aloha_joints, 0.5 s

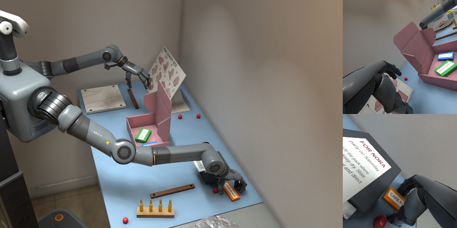R joints 23 49 15 43 36 -49 -13, 521 -749 878, -6 -13 -99, 91 -42 0, 61, tips 17 8 124, 27 86 125, 6 86 125, -16 86 121. L joints 50 23 -37 86 65 -60 -19, 648 -65 1043, 11 -23 -97, -38 89 -26, 83, tips 16 4 123, 28 -96 125, 6 -97 124, -17 -96 121. Torso joints 730. Base. Camera -453 -1203 2059, 62 51 -60, 66 -75 4
[0.877, 0.397, -0.640, 1.498, 1.140, -1.045, -0.329, 0.87, 0.016, 0.004, 0.123, 0.028, -0.096, 0.125, 0.006, -0.097, 0.124, -0.017, -0.096, 0.121, 0.404, 0.847, 0.266, 0.749, 0.627, -0.849, -0.229, 0.64, 0.017, 0.008, 0.124, 0.027, 0.086, 0.125, 0.006, 0.086, 0.125, -0.016, 0.086, 0.121, 0.730, 0.000, 0.000, 0.000]

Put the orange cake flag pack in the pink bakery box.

[0.877, 0.396, -0.640, 1.498, 1.140, -1.045, -0.328, 0.87, 0.017, 0.004, 0.123, 0.028, -0.096, 0.125, 0.006, -0.097, 0.124, -0.017, -0.096, 0.121, 0.405, 0.847, 0.266, 0.748, 0.628, -0.849, -0.229, 0.32, 0.017, 0.023, 0.124, 0.026, 0.070, 0.125, 0.006, 0.069, 0.125, -0.015, 0.069, 0.121, 0.730, 0.000, 0.000, 0.000]
